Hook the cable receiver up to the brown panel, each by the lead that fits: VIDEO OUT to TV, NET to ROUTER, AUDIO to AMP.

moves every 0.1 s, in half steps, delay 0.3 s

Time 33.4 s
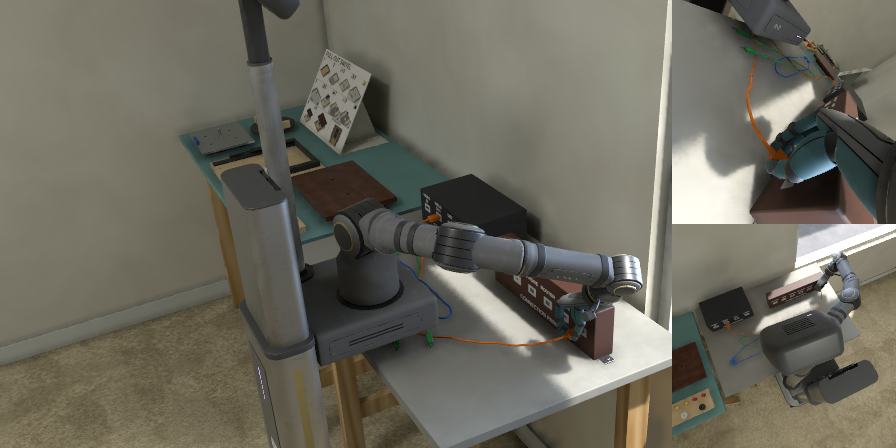C528 R590760586496600502447496584013t513525605i521549606m506553606e534693569

hold
R510498501t500515495i498491497m499492497
R514498501t500518494i497490496m499490496
R516498503
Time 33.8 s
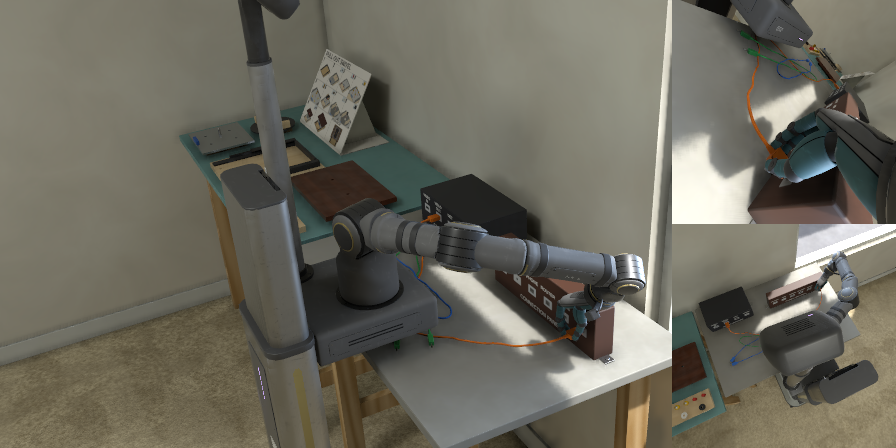C528 R591760586496600502444496583013t514526605i521550606m506553606e535694571

R518500505i497489496
R520500505
R520500503
R520500503
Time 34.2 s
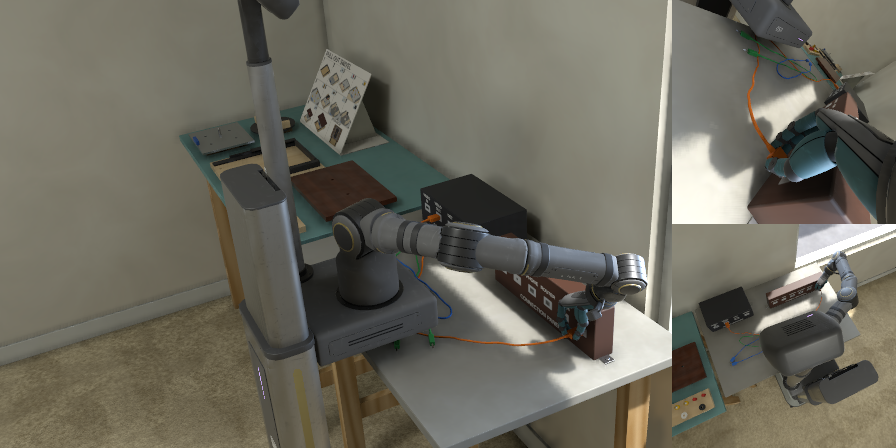C528 R592760586496600502444496583013t515527605i521551606m505554606e536694571

R522500503t498515495m499487495
R526500502t499516494m499488495
R526500504
R524500505
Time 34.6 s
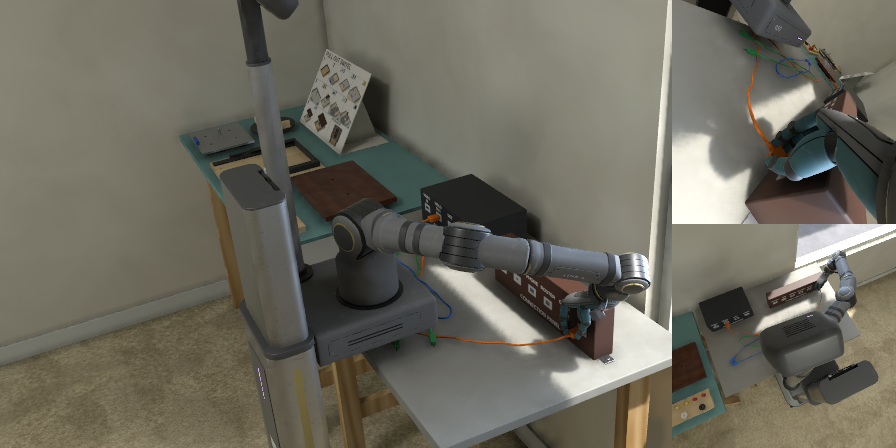C528 R593760586495600502444496583012t516529604i522553607m506556607e538695573

R522500505
hold
hold
hold
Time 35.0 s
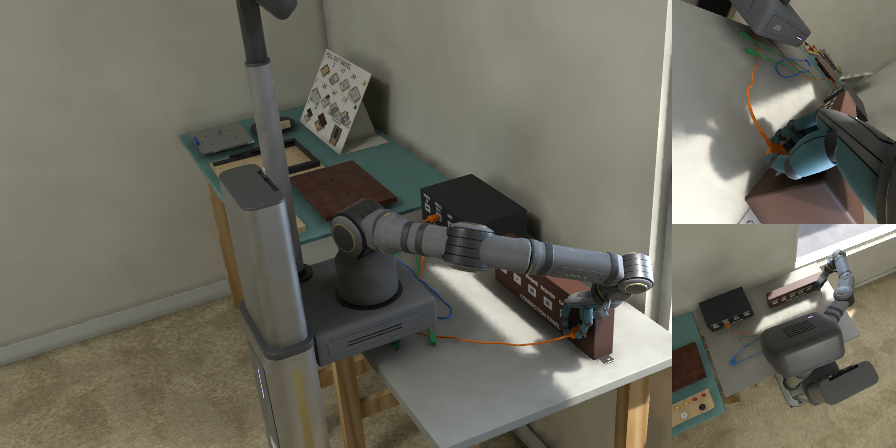C528 R594760586495600502444496582012t517532604i524556607m505558607e540697575

R512500505t497510496i494484495
R506500506t497507497i494485496m500487496
R500500504t496506498i494486496m500488496
R494500504t496505498m500489496
R490500503t496504499i495488497m499490497
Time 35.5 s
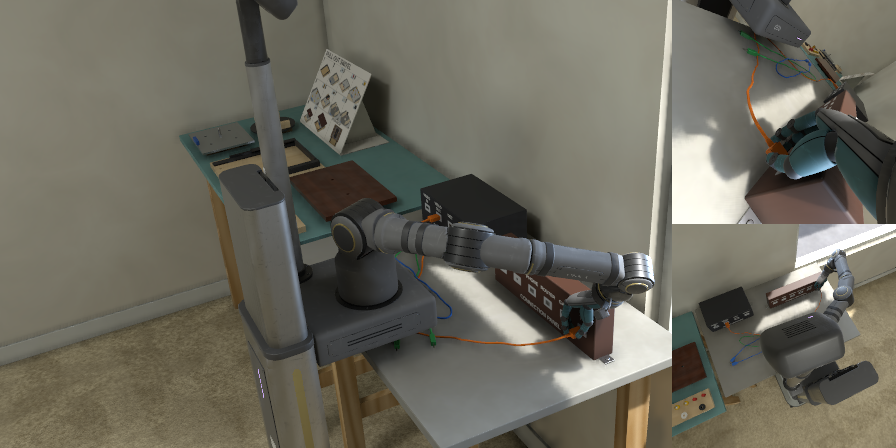C528 R594760586495600502443496582012t517532603i525556607m505558607e540697575

R488500501i496490497m499492497
R488500501i497492498
R488500501t499507498m500494498
Rt500506499i499495499
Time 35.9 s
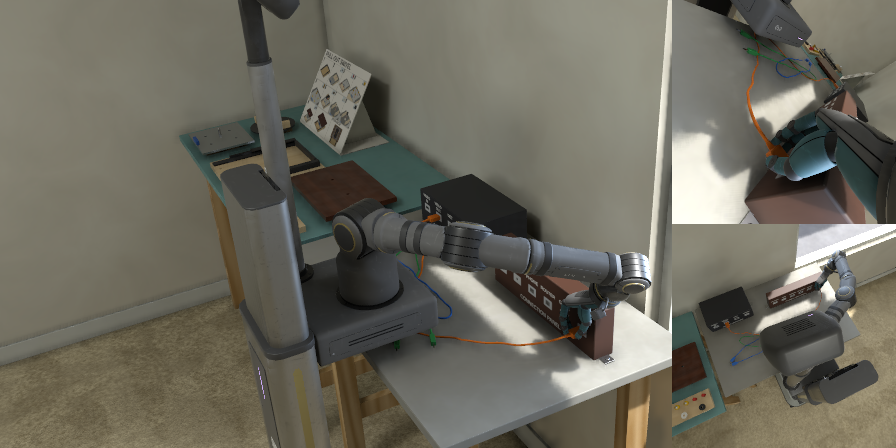C528 R593760586496600502444496583013t515529604i523553607m506556607e538695573

Rt501507498
Rt502508498
hold
hold
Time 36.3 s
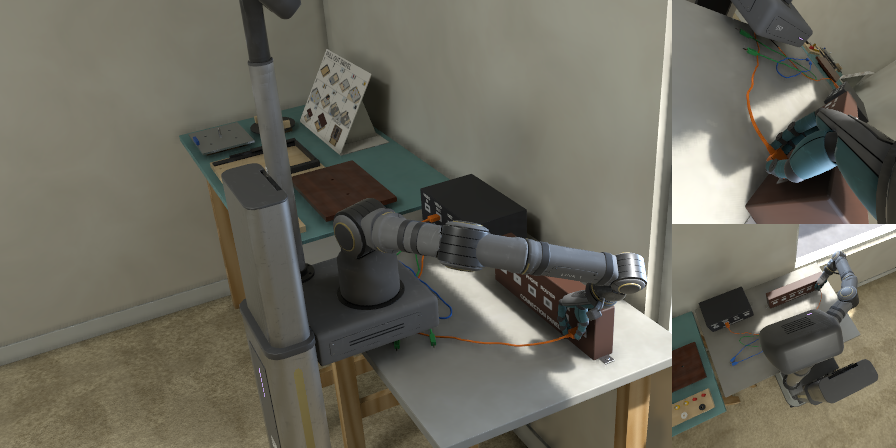C528 R592760586496600502444497583014t513525605i521550606m505554606e536693571

R496498498t501505499i500499499m500498499
R494494498t500501500i500501500m500500501
R488486501t500499500m500501500
R482478507t500498500i500502500m500502500
R469468526500494500500t500498500i500503500m500502499e475472481
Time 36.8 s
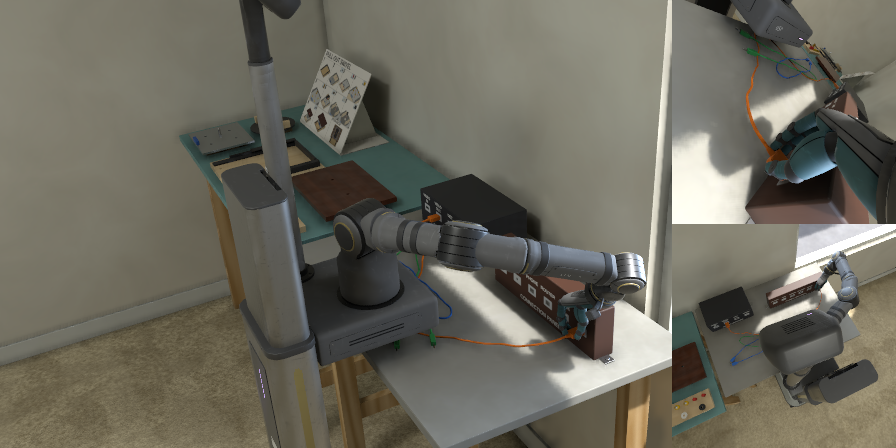C528 R591760586496600502444497583015t512524605i521549606m505553606e535693571

R457462551500486500500t500498500i500504500m500503500
R441462582502472500500t501494499i500511500m500508500
R430466604502462498500t501496499i499509499m500505499
R425476623502452498500t501498499m500503499
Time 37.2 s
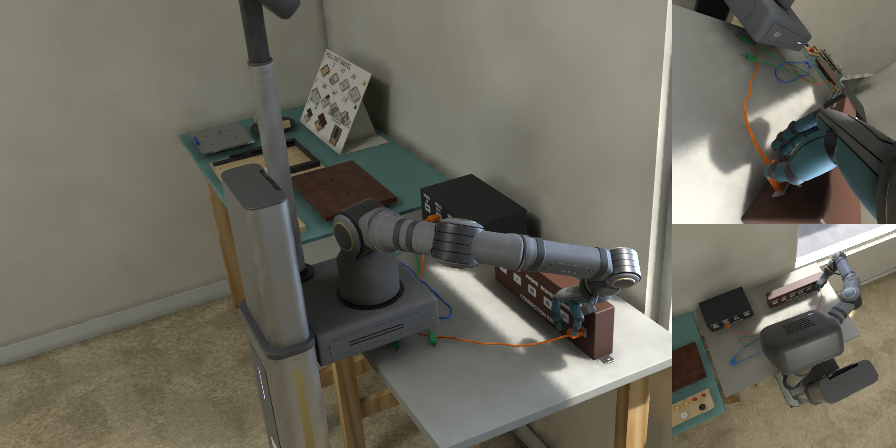C528 R588757588496600502443497582020t512521605i521552606m505555606e533690569

R424482631502448498500i500502500e499466512
R424490635502446500500t500501500
R424494637502446500500i500499500
R424496637502446498500
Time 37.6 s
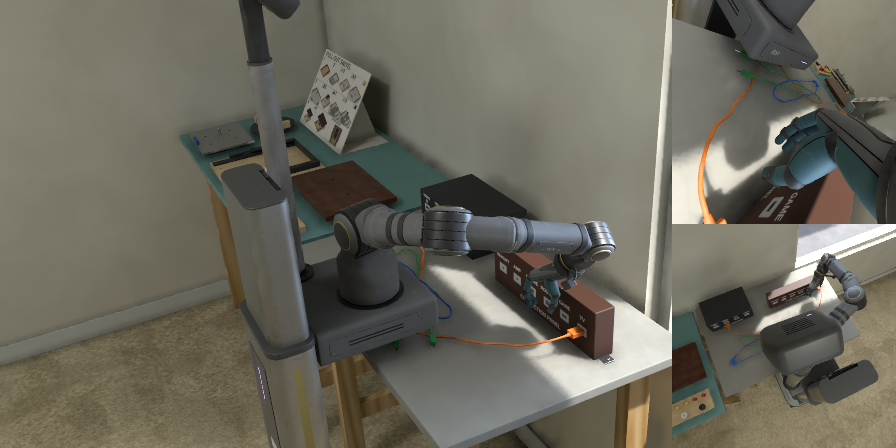C528 R578752604497600501428497569031t513517604i520561605m505561605e528683568

R424498637504448498500
R424498635504448498500
R422500633504448500500e552504559
R420500631504446500500e556508569
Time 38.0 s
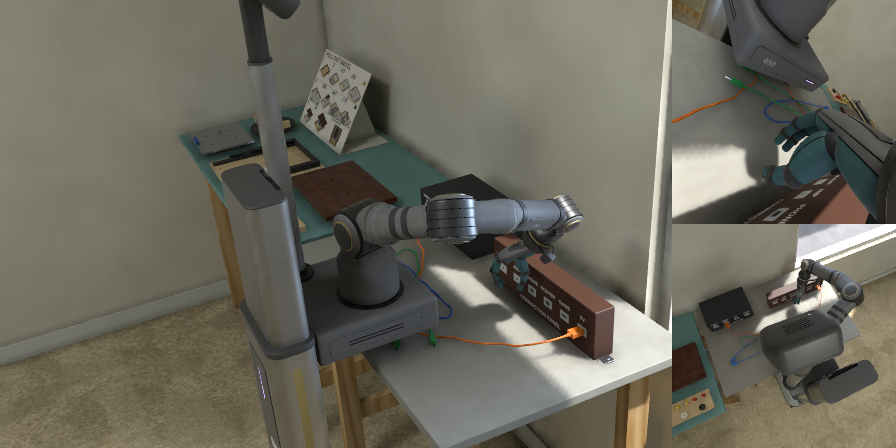C528 R566751625498600501411498545030t513518605i520560605m505561605e531679572

R418500629504446500500e557510579
R415498627504448500500e558512593
R411498627504448500500
R409500626504448500500
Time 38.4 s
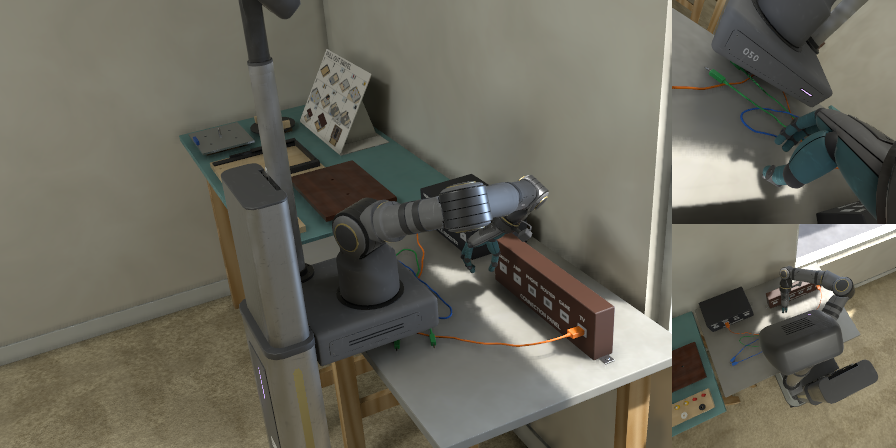C528 R553751646498600502402498518030t513518605i520560605m505561605e539678581

R407500624504448500500
R405500622504448500500
R403498620504446500500
R401498618504446500500
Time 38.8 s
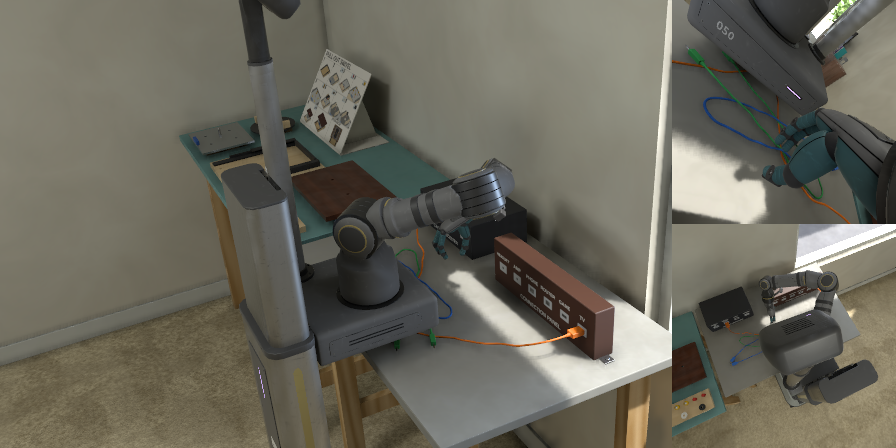C528 R540751666498600503401498489030t513518605i520560605m505561605e548680596

R399500614504446502500e495526653
R396500612504448502500e481530651
R394500612504448502500e465534652
R394502612504448502500
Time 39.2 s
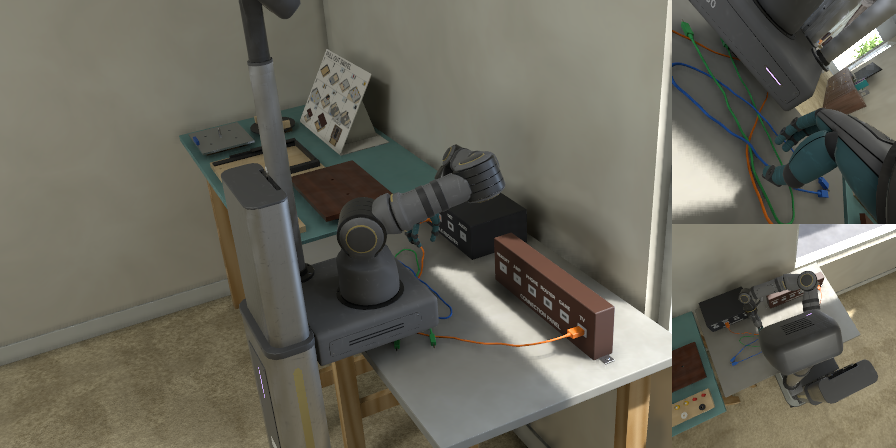C528 R524751685497600504408499460030t513518605i520560605m505561605e552682619

R394504612504448502500
R394508612504448502500
R398510608504448502500
R411514593504450502500
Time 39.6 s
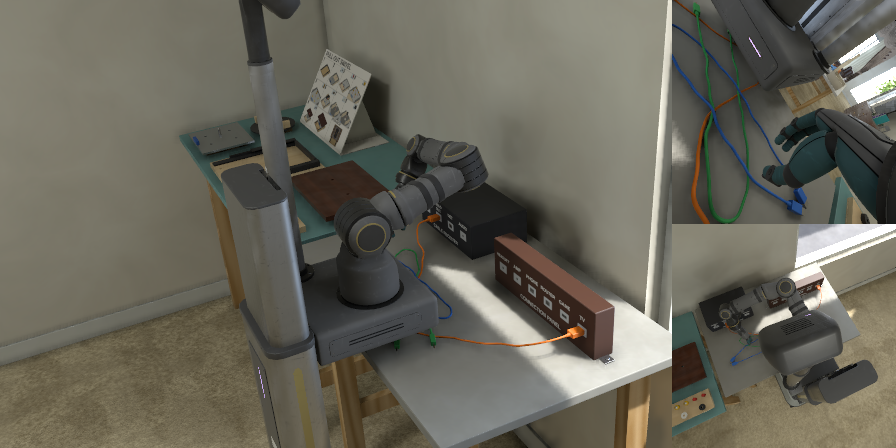C528 R508751703495600504423499436030t513518605i520560605m505561605e547687643

R430518572504456500500
R455518545504470500500
R477516523502482500500
R490510509502492500500
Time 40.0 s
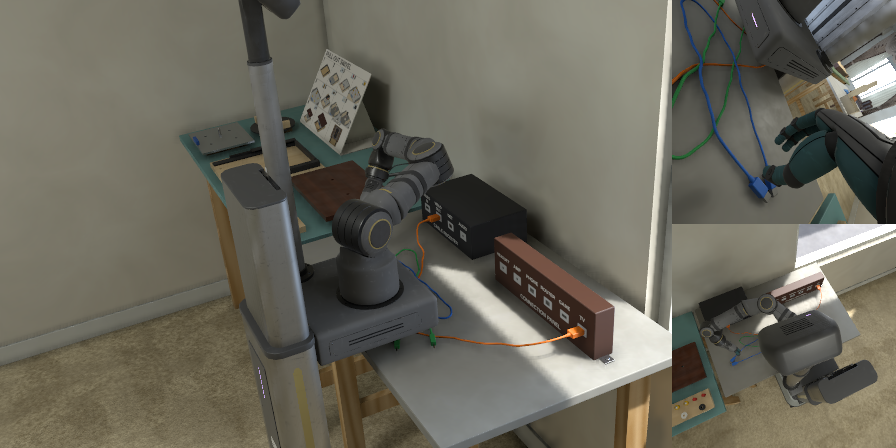C528 R492753720493600503444499417030t513518605i520560605m505561605e532692666

R498504502
hold
hold
hold
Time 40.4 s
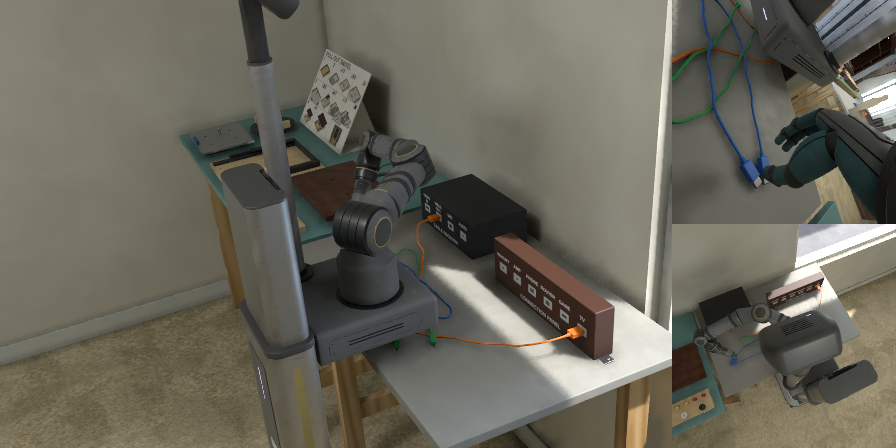C528 R488755724492600503454499411030t513518605i520560605m505561605e522696673

hold
R502498498
R502498496
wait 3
R502532500500496500500t500503500i500498500m500498500
